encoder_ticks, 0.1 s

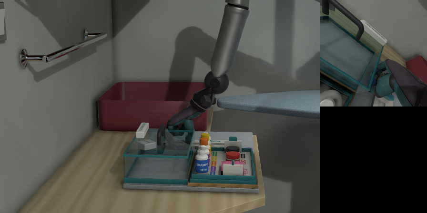R joints 4 76 9 91 -14 -22 -8, 586 76 31, 0 0 -100, 95 32 0, 19, tips 15 28 125, 24 62 126, 6 62 126, -10 40 66, -22 39 60. Torso joints 857. Base. Camera -86 1557 541, 44 -87 -23, -90 -44 -2
2092,2916,2147,3079,1886,1798,1956,19,15,28,125,24,62,126,6,62,126,-10,40,66,-22,39,60,857,0,0,2048

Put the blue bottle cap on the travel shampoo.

2092,2916,2147,3079,1886,1798,1956,3,16,38,123,23,56,125,6,60,125,-10,40,65,-21,39,59,857,0,0,2048
